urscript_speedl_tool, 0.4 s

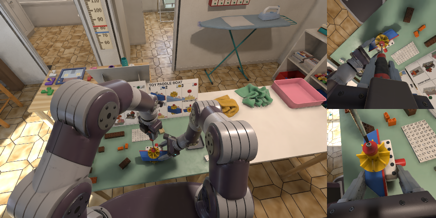R -13 830 369, -67 74 0, -1 -1 100, 69. L -55 618 363, 2 100 2, -76 0 65, 30. Base. Camera 900, 0 77 64, 100 0 0

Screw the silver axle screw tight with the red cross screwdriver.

speedl(in_tool([0.000, 0.000, 0.000, 0.00, 0.00, 0.00]), a=5) # right
rq_move(94) # right
speedl(in_tool([0.003, -0.001, 0.027, -0.01, 0.01, 0.03]), a=5) # left
rq_move(199) # left
set_base([0.000, 0.000, 0.000])
